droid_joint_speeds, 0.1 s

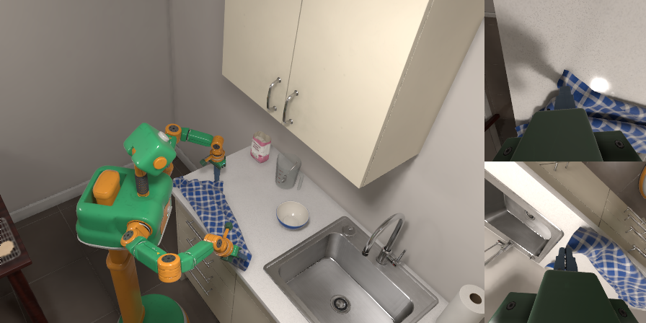R joints 119 40 -121 110 -95 41 -2, 455 -64 135, 48 35 -81, -87 31 -38, 1. L joints 72 100 -81 101 91 -80 54, 261 421 43, 1 0 -100, 80 -59 1, 0. Torso joints 847. Camera 493 -1044 1597, -6 72 -69, 99 14 7

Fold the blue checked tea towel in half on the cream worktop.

[0.00, 0.00, 0.00, 0.01, 0.00, 0.00, 0.01, 1.00, -0.06, -0.24, 0.03, -0.06, -0.08, 0.04, -0.73, 1.00, 0.000]
